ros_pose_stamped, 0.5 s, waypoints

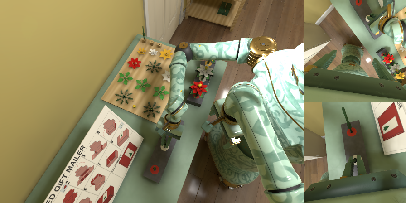R 579 -29 826, 31 40 -87, 79 -61 0, 11. L 411 28 1071, 0 0 -100, 0 -100 0, 110. Base. Camera 658 184 1696, -7 -45 -89, -97 24 -4
right_pose: {position: {x: 0.5795, y: -0.0288, z: 0.8261}, orientation: {x: -0.865, y: -0.429, z: -0.233, w: 0.113}}
right_gripper: {position: 0.0113}
left_pose: {position: {x: 0.4115, y: 0.0282, z: 1.0711}, orientation: {x: 1.000, y: 0.001, z: -0.001, w: 0.000}}
left_gripper: {position: 0.1100}
base: {forward: 0.0000, left: 0.0000, turn_left: 0.000}

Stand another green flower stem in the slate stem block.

right_pose: {position: {x: 0.5788, y: -0.0295, z: 0.8165}, orientation: {x: -0.865, y: -0.429, z: -0.234, w: 0.113}}
right_gripper: {position: 0.0093}
left_pose: {position: {x: 0.4112, y: 0.0282, z: 1.0712}, orientation: {x: 1.000, y: 0.001, z: 0.000, w: 0.000}}
base: {forward: 0.0000, left: 0.0001, turn_left: 0.000}
